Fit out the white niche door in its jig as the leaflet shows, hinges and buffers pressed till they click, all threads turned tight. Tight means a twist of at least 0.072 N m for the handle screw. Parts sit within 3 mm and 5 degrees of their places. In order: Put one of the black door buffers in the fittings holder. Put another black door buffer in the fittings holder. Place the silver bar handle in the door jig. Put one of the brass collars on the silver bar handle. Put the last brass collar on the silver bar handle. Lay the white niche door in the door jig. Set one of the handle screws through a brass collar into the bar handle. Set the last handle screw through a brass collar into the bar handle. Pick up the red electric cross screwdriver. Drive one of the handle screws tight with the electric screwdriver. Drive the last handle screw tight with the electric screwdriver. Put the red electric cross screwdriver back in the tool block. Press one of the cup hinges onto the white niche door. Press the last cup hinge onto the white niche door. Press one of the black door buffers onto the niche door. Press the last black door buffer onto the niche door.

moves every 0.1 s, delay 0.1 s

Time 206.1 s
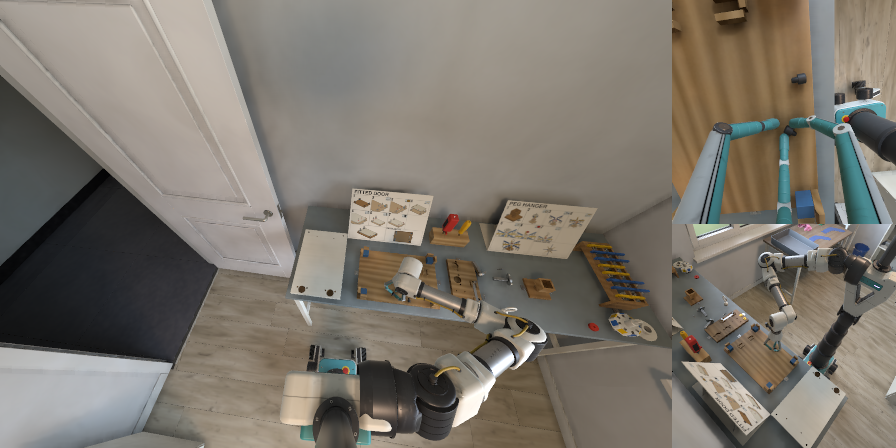C555 R569778336500600501430500429016t500486700i513508699m487508699e631685272

Rt500505500i496498500m504498500
Rt500505500i501500500m499500500
Rt500505500
Rt500505500
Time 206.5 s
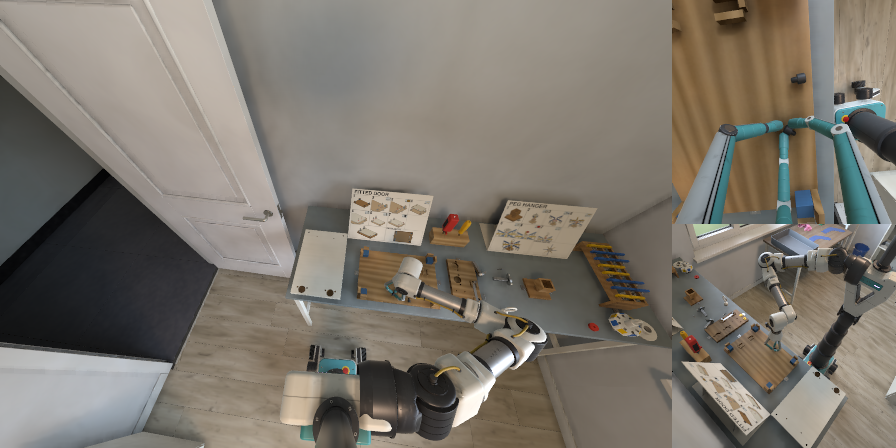C555 R569778336500600500430500429011t500493700i513507700m487507700e631685272

Rt500502499i497498499m504498499
Rt500503498i493496498m507496498
Rm507496498
hold
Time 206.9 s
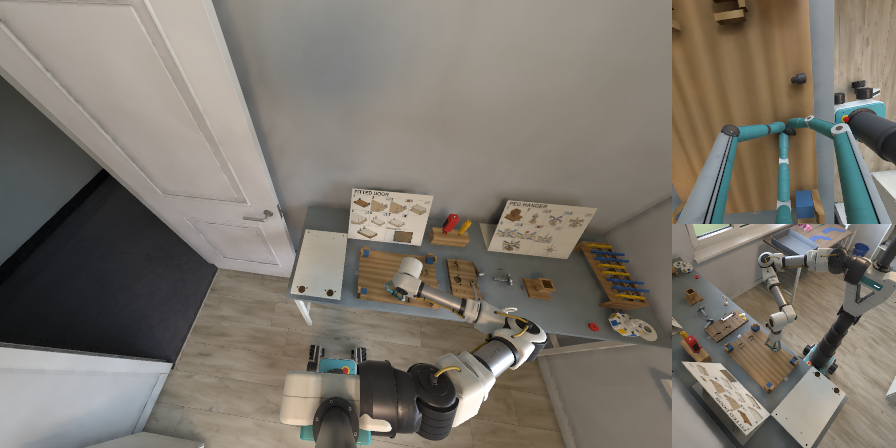C555 R569778336500600500430500429007t500496698i512506699m489506699e631685272

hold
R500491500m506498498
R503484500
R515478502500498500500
